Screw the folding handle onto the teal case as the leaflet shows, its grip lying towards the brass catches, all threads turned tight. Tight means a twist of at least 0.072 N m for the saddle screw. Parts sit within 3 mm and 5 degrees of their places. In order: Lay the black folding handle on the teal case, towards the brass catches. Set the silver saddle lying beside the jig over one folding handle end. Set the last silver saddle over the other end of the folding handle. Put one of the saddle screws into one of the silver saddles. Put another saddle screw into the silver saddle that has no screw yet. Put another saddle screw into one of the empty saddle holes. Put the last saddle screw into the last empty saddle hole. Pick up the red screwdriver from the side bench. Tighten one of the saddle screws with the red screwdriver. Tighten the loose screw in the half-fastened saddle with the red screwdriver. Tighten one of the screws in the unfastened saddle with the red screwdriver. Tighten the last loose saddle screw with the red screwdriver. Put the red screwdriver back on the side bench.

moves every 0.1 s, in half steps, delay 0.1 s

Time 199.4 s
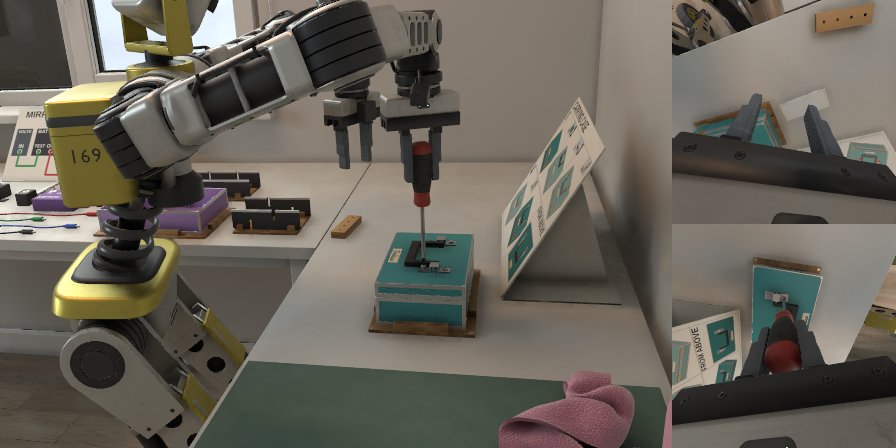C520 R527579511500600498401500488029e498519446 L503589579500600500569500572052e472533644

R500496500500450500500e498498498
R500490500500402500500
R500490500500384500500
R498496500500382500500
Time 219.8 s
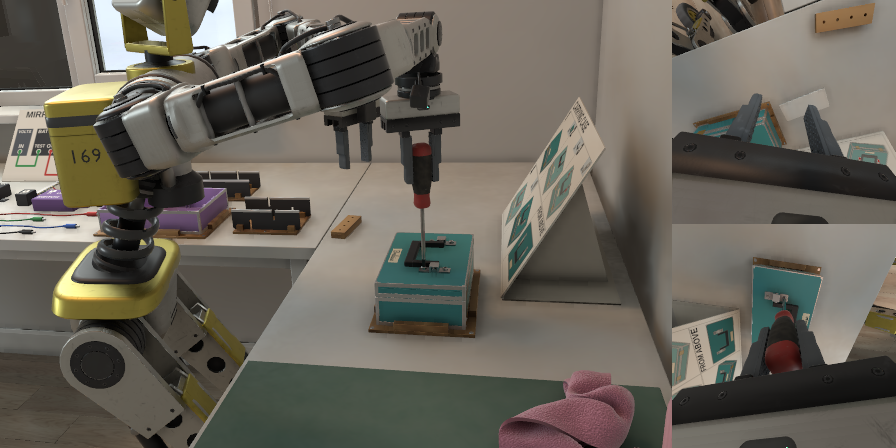C520 R527579511500600498401500487029e500525445 L503589579500600500569500572052e472533644

R500496500500452500500
R500490500500408500500
R500490500500386500500
R498494500500382500500
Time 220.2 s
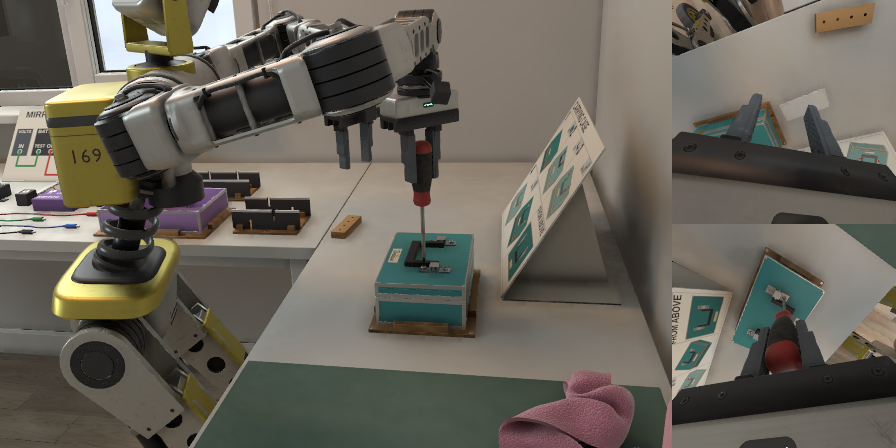C520 R527578511501600499417500445029e500526445 L504589579500600500569500572052e472533644

R498500500500382500500
R500500498500382500500
R500500500500382500500
R500500500500382500500e500508496
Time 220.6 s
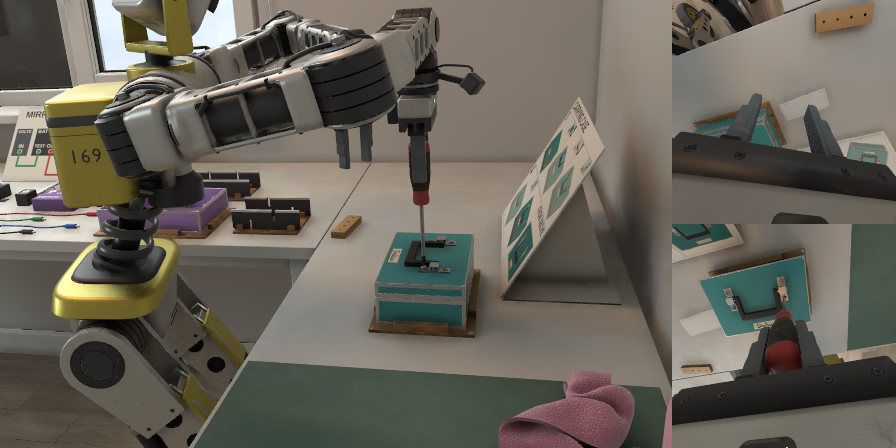C520 R527578511502600500490500401029e501529444 L504589579500600500569500572052e472533644

R500500500500382500500
R500500498500384500500
R500500498500384500500
R500498500500382500500
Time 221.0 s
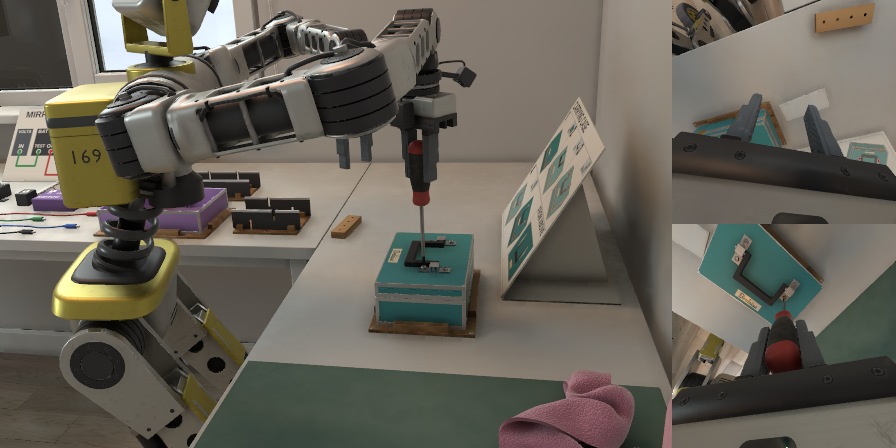C520 R527578511501600501569500428029e501532443 L504589579500600500569500572052e472533644

R500500500500382500500
R502500500500382500500
R502500500500382500500
R500500502500382500500e502504504
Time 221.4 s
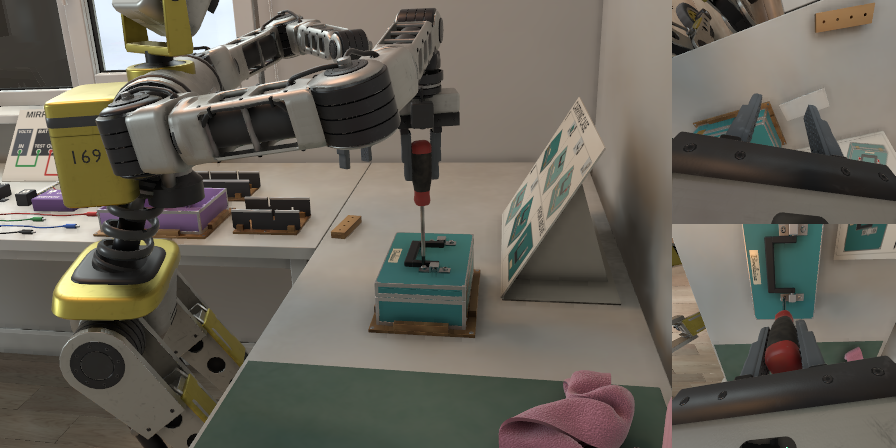C520 R527578511500600502600500508029e502535443 L504589579500600500569500572052e472533644

R500500500498382500500
R500498500498382500500
R500500500500382500500
R500500500500382500500
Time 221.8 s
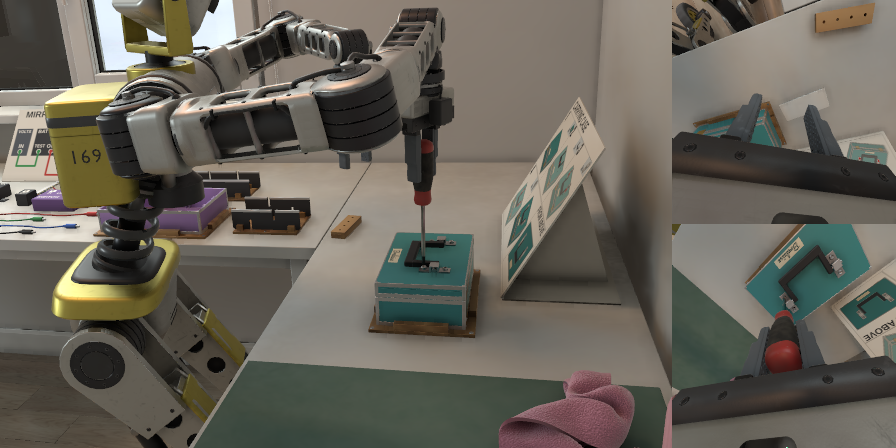C520 R527578511499600501558500582029e502536445 L504589579500600500569500572052e472533644

R500502500500382500500
R500504502500390500500
R500508500500430500500
R500510500500482500500
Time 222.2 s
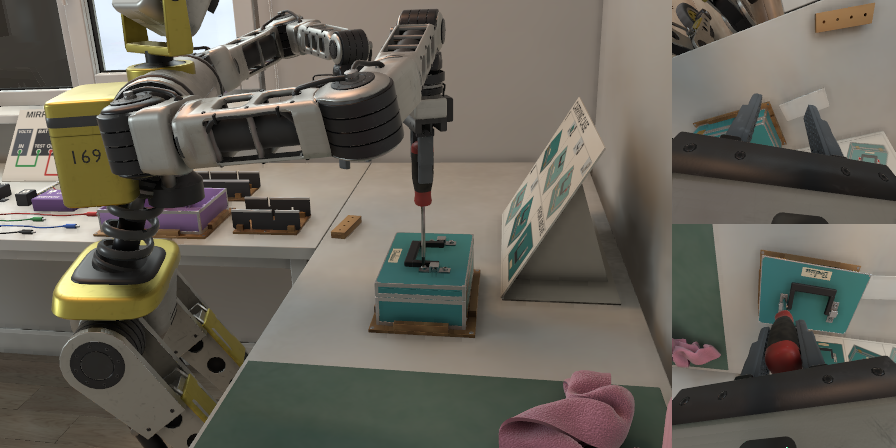C520 R527578511499600500480500598029e503539445 L504589579500600500569500572052e472533644

R500508500500544500500
R500504500500594500500e498492496
R500504500500616500500
R500504500500620500500
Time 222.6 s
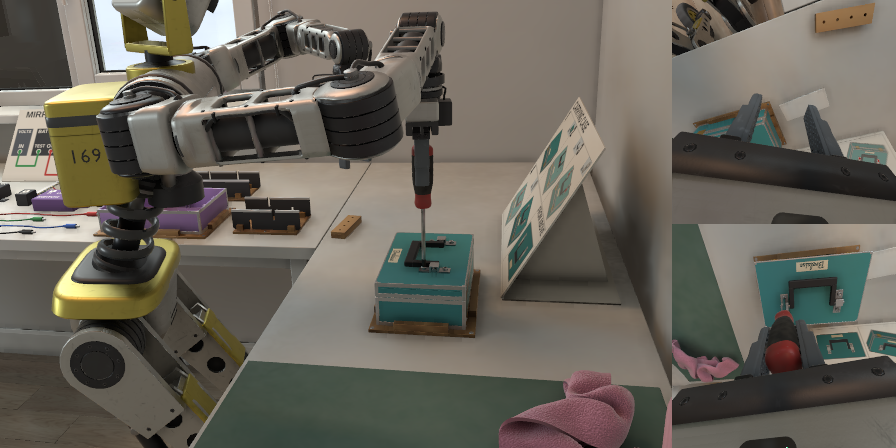C520 R527579511499600500521500598029e503538445 L504589579500600500569500572052e472533644

R500504500500618500500
R500504498502618500500
R500504498502620500500
R498504500500620500500e496488494
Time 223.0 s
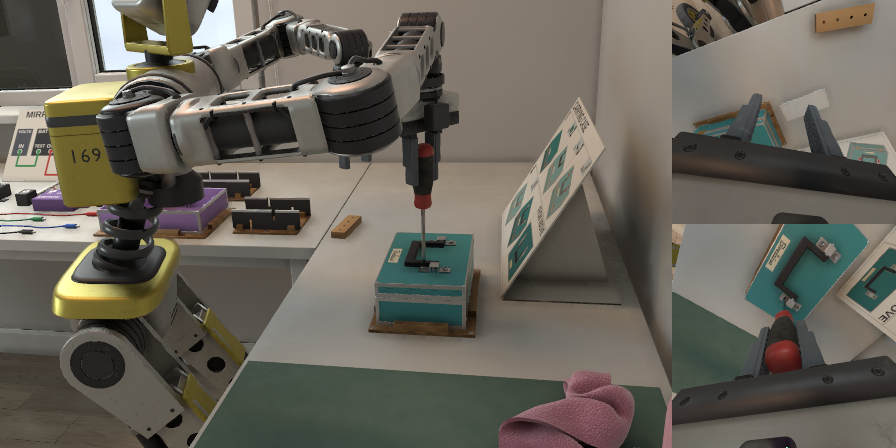C520 R527579511499600501588500547029e502537444 L503589579500600500569500572052e472533644

R498504502500618500500
R498504500500618500500
R500504500502620500500
R500504500502620500500
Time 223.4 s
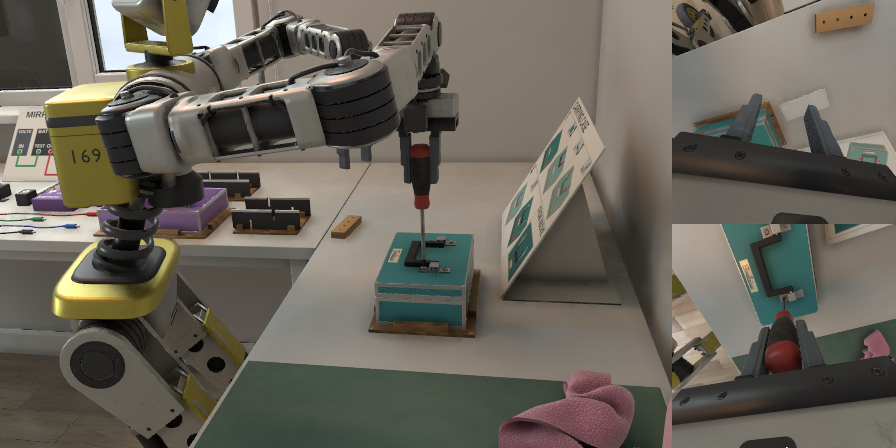C520 R527579511501600501592500462029e502535443 L503589579500600500569500572052e472533644

R500504502500618500500
R500504502500618500500e498486502
R500504502502620500500
R500504502502620500500
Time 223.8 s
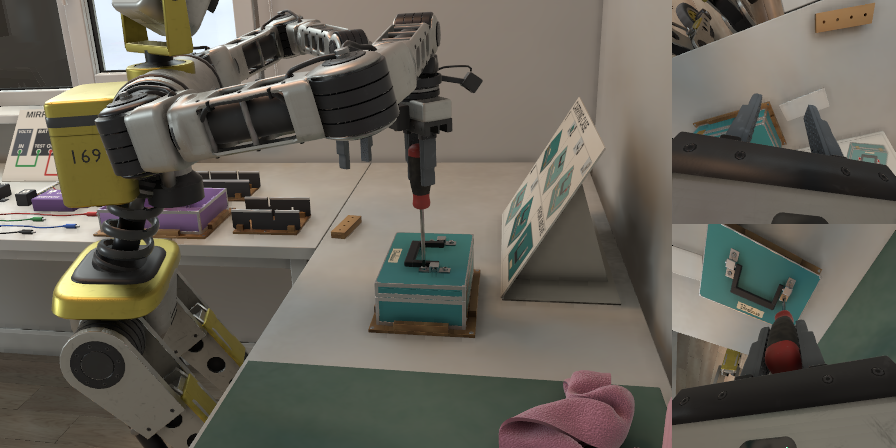C520 R527579511502600500529500404029e501533444 L503589579500600500569500572052e472533644

R500504502500618500500
R500504502500618500500
R500504502502620500500
R500504502502620500500e496484500
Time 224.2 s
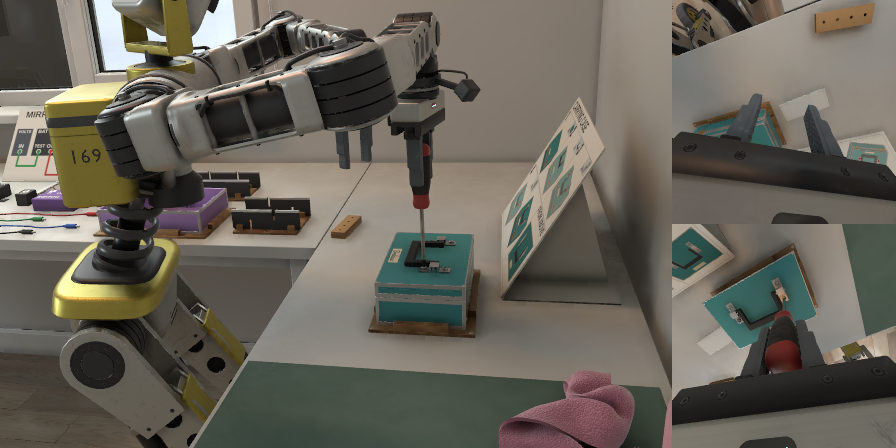C520 R527579511501600499445500416029e501530444 L503589579500600500569500572052e472533644

R500504502500620500500
R500504502500610500500
R500504500500570500500
hold
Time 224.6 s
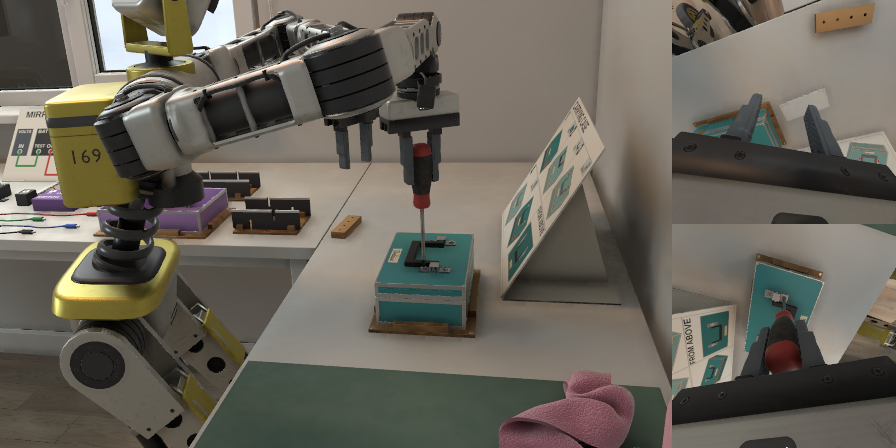C520 R527579511501600498402500482029e501527445 L503589579500600500569500572052e472533644

R500504500500506500500
hold
hold
R500496500500450500500
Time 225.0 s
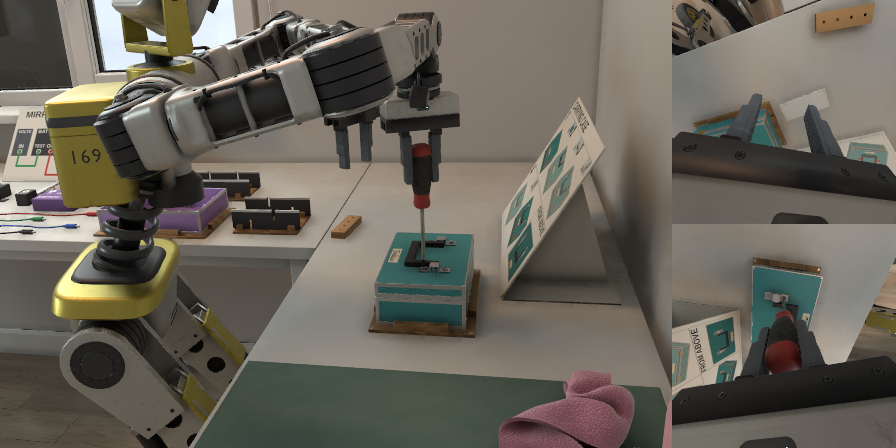C520 R527579511501600498401500488029e501527445 L503589579500600500569500572052e472533644

R500490500500402500500
R500490500500384500500
R500496500500382500500
R500498500500382500500
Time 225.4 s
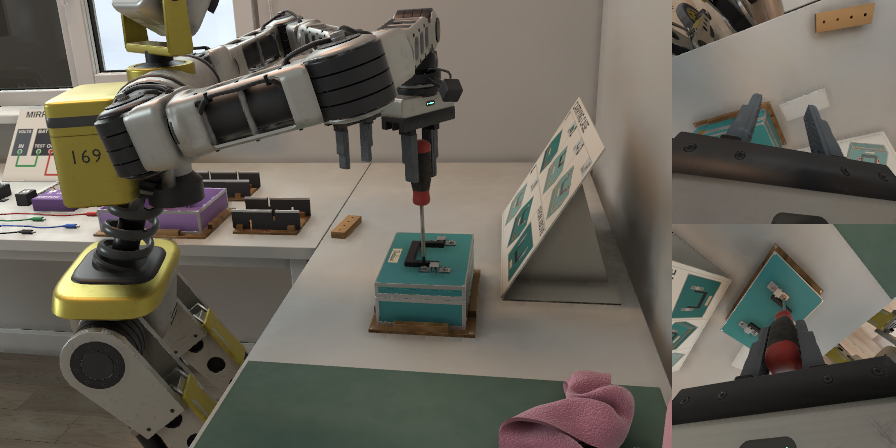C520 R527578511502600499431500428029e501528445 L504589579500600500569500572052e472533644

R500500500500382500500
R500500498500382500500
R500500498500382500500e500508496
R500498500500382500500
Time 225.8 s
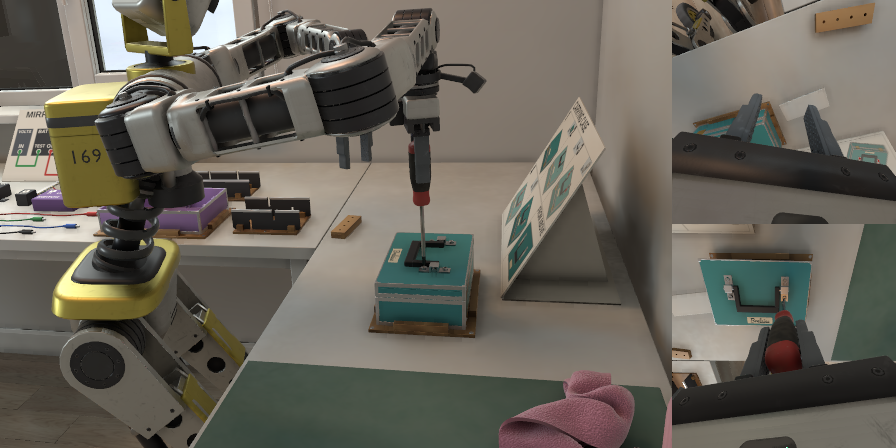C520 R527578511502600500512500401029e501531444 L504589579500600500569500572052e472533644

R500498500500382500500
R500500500500384500500
R500500500500384500500
R500500500500382500500
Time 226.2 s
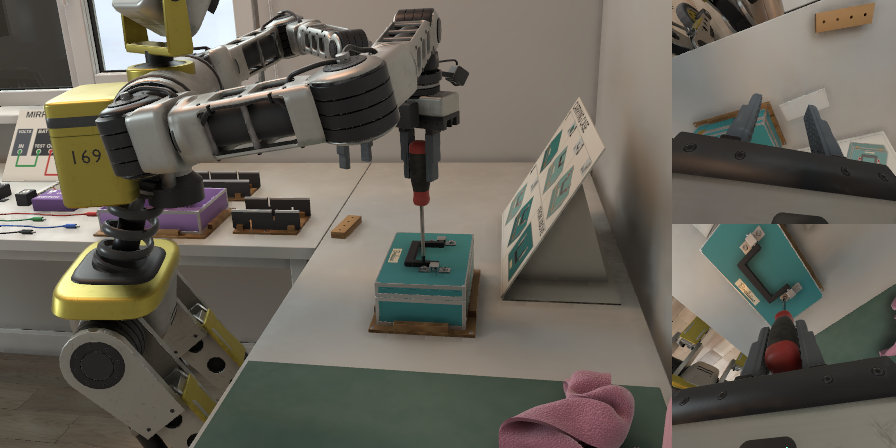C520 R527578511501600502584500445029e501534443 L504589579500600500569500572052e472533644

R500500500500382500500
R500500500500382500500
R500500500498382500500e502502504
R500500500498382500500
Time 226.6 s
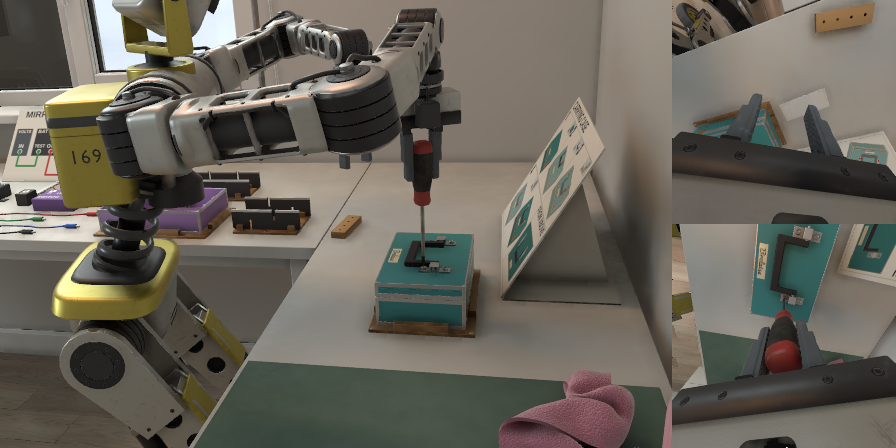C520 R527578511499600502596500529029e502536444 L504589579500600500569500572052e472533644

R500500500500382500500
R500500500500382500500
R502500500500382500500
R502502502500382500500e500494502
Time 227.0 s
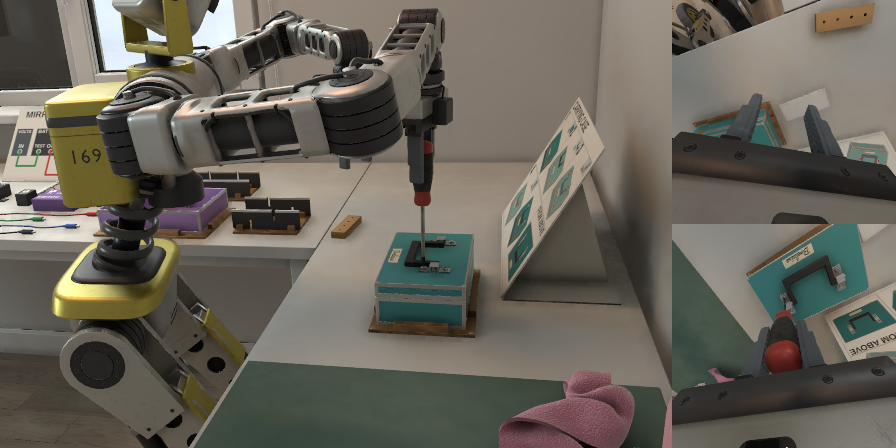C520 R527578511499600501538500592029e503538445 L504589579500600500569500572052e472533644

R500506502500390500500e498484500
R500508500500430500500
R500508500500482500500
R500508500500540500500
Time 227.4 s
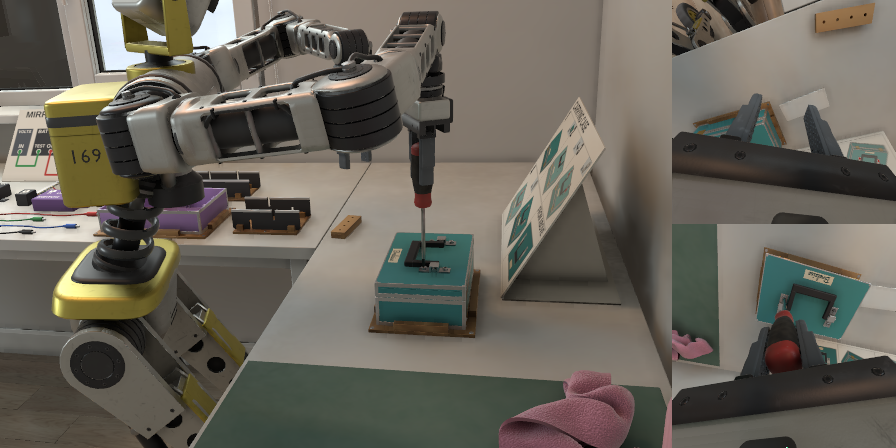C520 R527579511499600500476500597029e503536445 L503589579500600500569500572052e472533644

R500504500500584500500
R500504500500606500500
R500504500502610500500
R500504500502610500500e496488494
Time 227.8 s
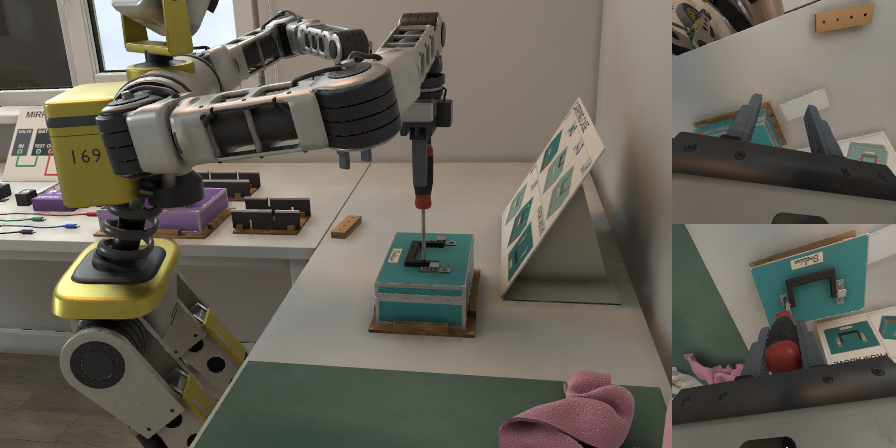C520 R527579511499600500536500593029e502536445 L503589579500600500569500572052e472533644

R500504500502610500500
R498504500502610500500
R498504500500610500500
R498504500500610500500
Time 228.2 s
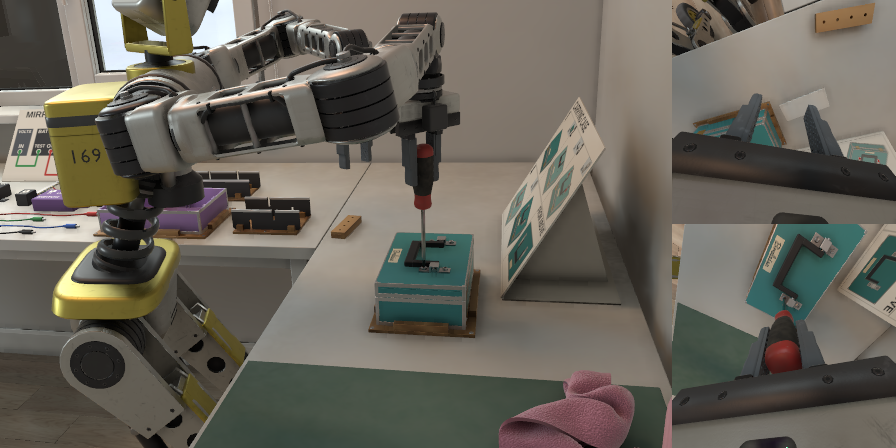C520 R527579511500600501592500539029e502534444 L503589579500600500569500572052e472533644

R498504502502610500500
R500504500502610500500
R500504502502610500500e496486498
R500504502502610500500
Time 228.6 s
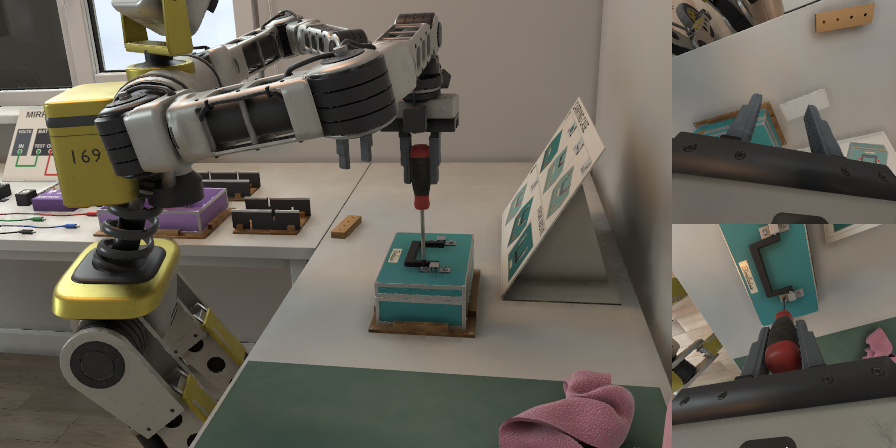C520 R527579511501600501592500460029e501532443 L503589579500600500569500572052e472533644

R500504502502610500500
R500504502502610500500
R500504502502602500500
R500504502500564500500
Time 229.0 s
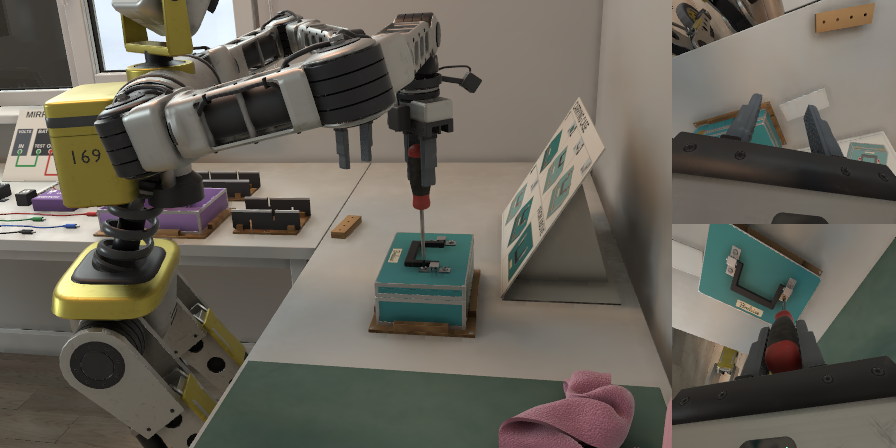C520 R527579511502600501535500406029e501529443 L503589579500600500569500572052e472533644

hold
R500504500502506500500
R500504500
hold
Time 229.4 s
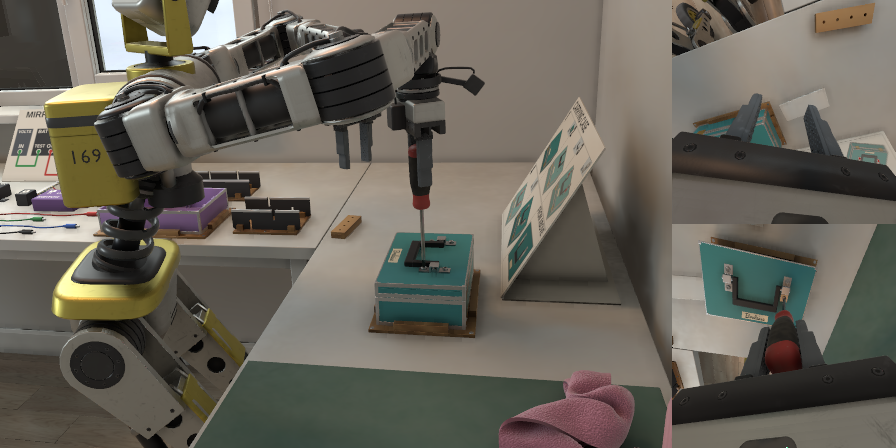C520 R527579511502600500517500402029e500528444 L503589579500600500569500572052e472533644

R500504502500506500500
R500504502500530500500
R500504500502556500500
R500504500502570500500
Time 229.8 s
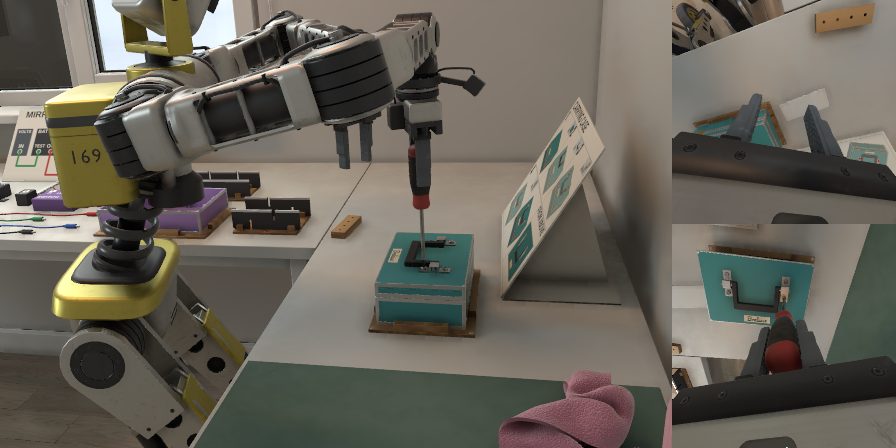C520 R527579511502600500503500400029e500528444 L503589579500600500569500572052e472533644

R500504500502568500500e498488502
R500504502500544500500
R500504502500520500500
R500504500
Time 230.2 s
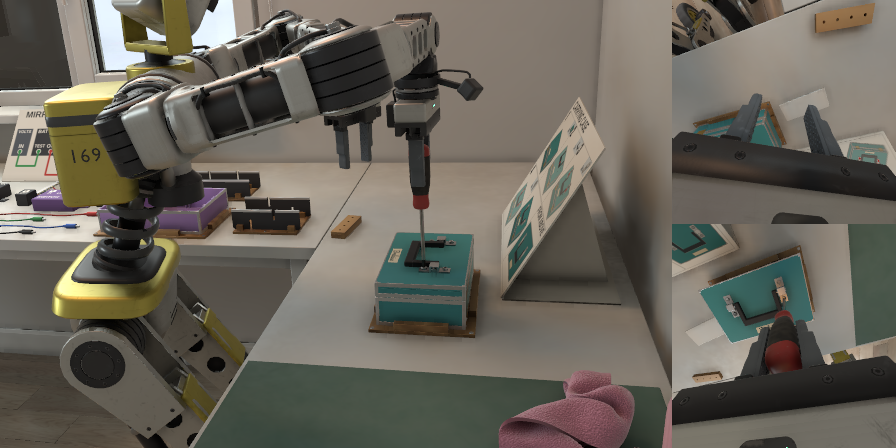C520 R527579511502600499468500405029e500526444 L503589579500600500569500572052e472533644

hold
R500504500502506500500
R500504500502526500500
R500504502500544500500
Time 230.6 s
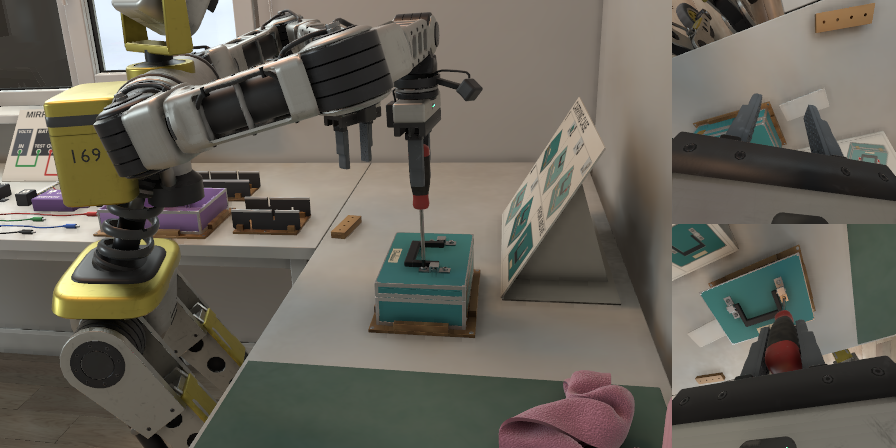C520 R527579511502600499464500407029e500526444 L503589579500600500569500572052e472533644

R500504502500536500500
hold
hold
R500502500502490500500 L513484468500502486497
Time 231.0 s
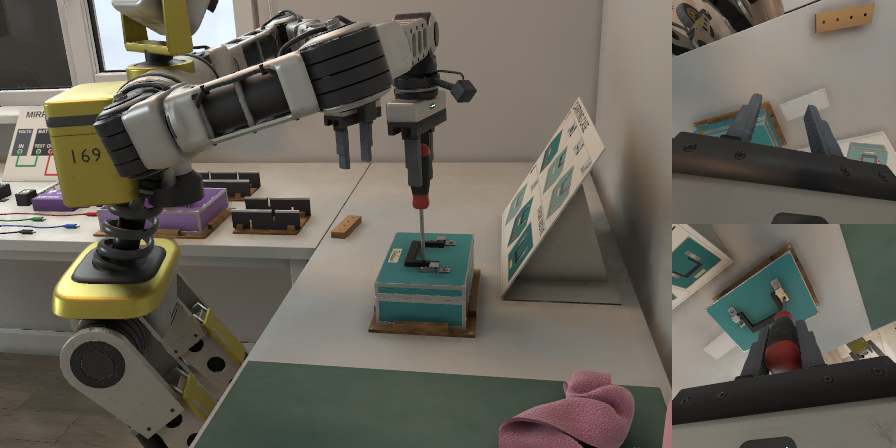C520 R527579511502600499448500415029e500525445 L503589579500600500569500572052e472533644

R500498500502480502500 L528466433499506472497
R500490500502482502500 L538452409501508460500
R500480502502496502500 L541446397503510454500
R500482510510516506500 L543442391503510450500e560442408
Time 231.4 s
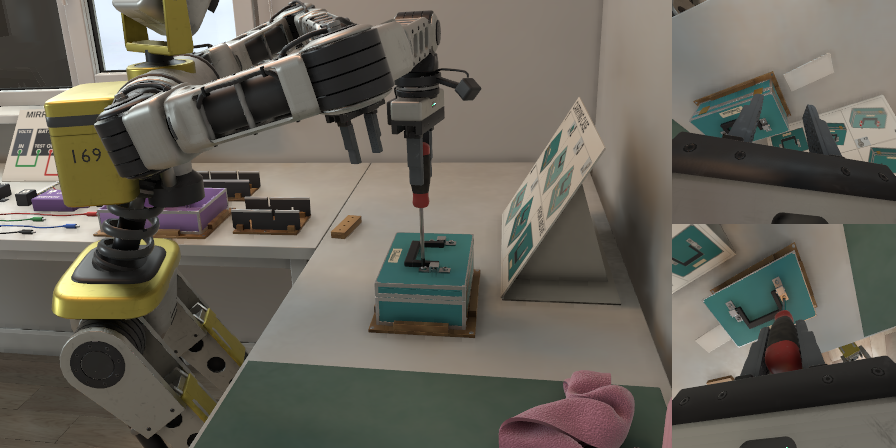C520 R527578511501600500457500410029e500525444 L510581564523597500570483569049e479528637

R500492518518532514500 L543440393503510450500e549440403
R501502526527548523500 L540446405501508456500e536450409
R503504534531560531500 L530456423501506466500
R503506538531564539500 L517476456501504480500
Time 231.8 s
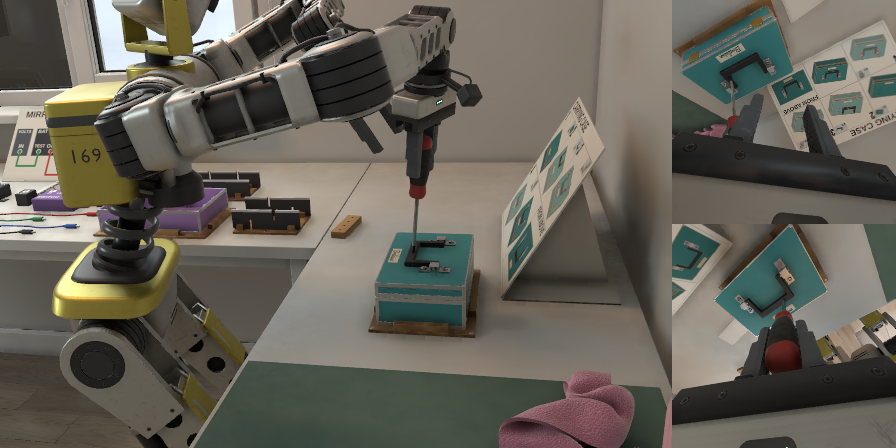C520 R527577516490598516433506426029e500527443 L518570542554584500565459564049e490516616

R503504538529564543500
R503504540525562549500
R503502538523558553500 L500500502
R503500536520554558500
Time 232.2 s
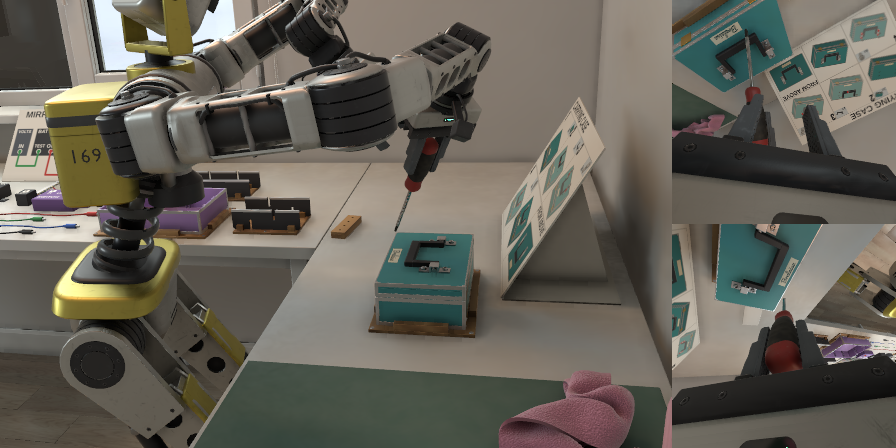C520 R528578524472585544407488464029e501535441 L520567539559581499563455563049e492514610

R503500536518552562500
R503500536514548566500
R505498534512542568500
R505498532510536566500
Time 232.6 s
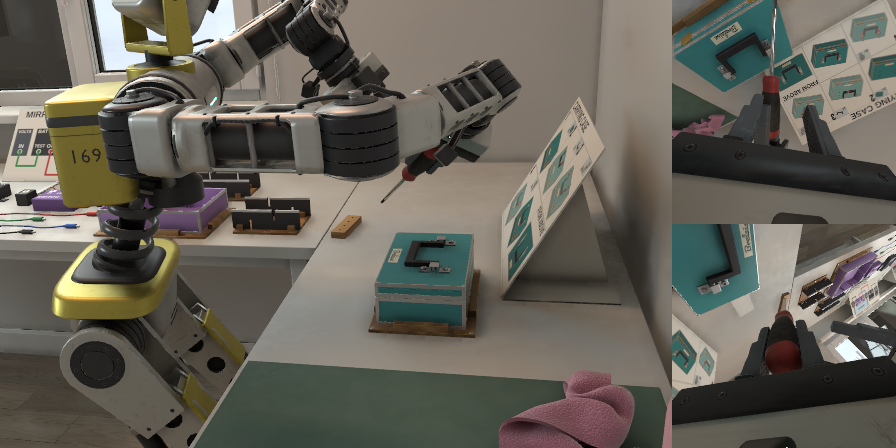C520 R528578532458562566415447496029e502544442 L520567539559581499563455563049e492514611

R505498528508528558500
R502500516505516534500
R500500504502506512500
hold
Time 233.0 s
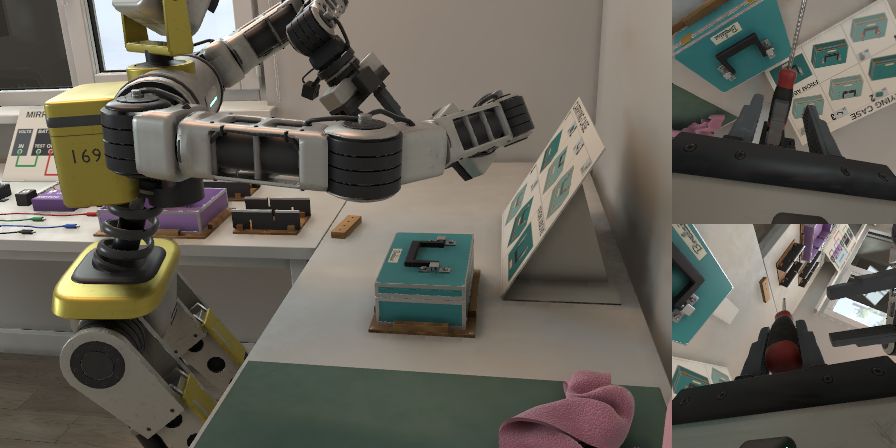C520 R529578537452543577438422505029e503551445 L520567539559581499563455563049e492514611

hold
R500500500 L512518500
L526534499
L532544499
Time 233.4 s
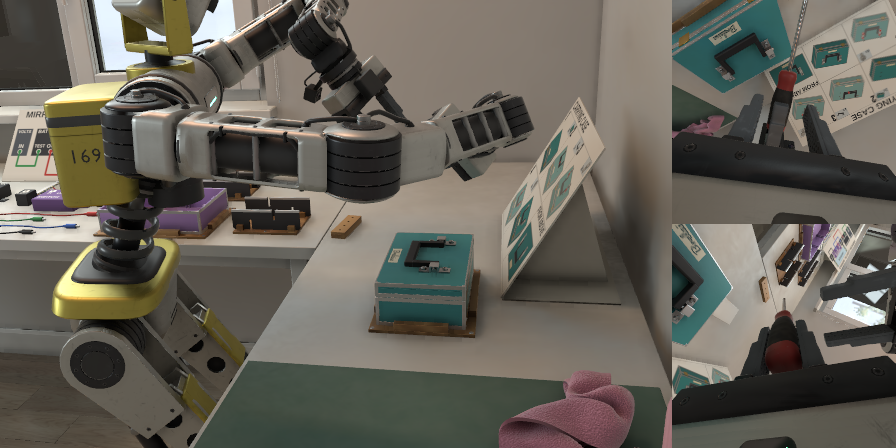C520 R529577536452543577438422505029e503551445 L521570539559581499563455563049e492514610

L532542499
L530542499
L526536499
L516522500
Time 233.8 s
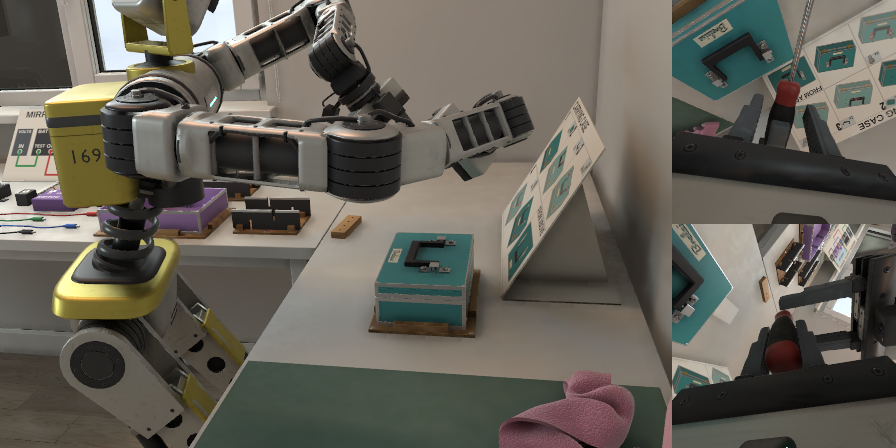C520 R529577536452543577438422505029e503551445 L528579538559581499563455563049e495520610

hold
hold
L498500498500502500460
L500500498500502500460
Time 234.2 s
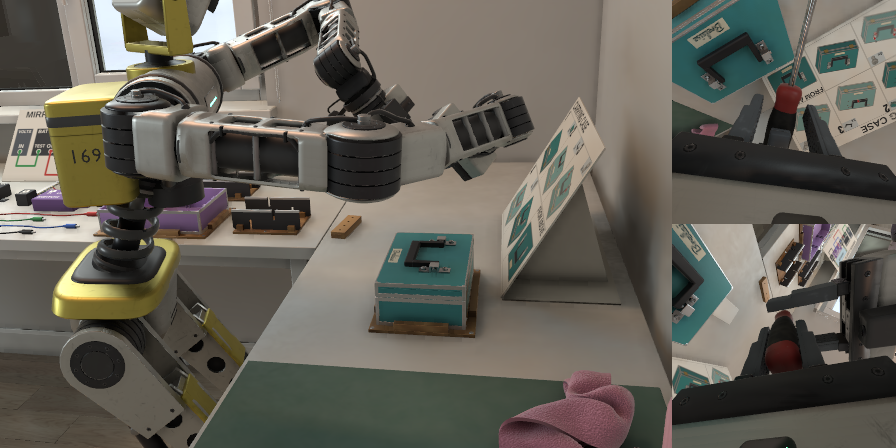C520 R529577536452543577438422505029e503551445 L529581538559581499563455563047e496522610

L500500500500500500468
hold
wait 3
R500500500500500500522
hold
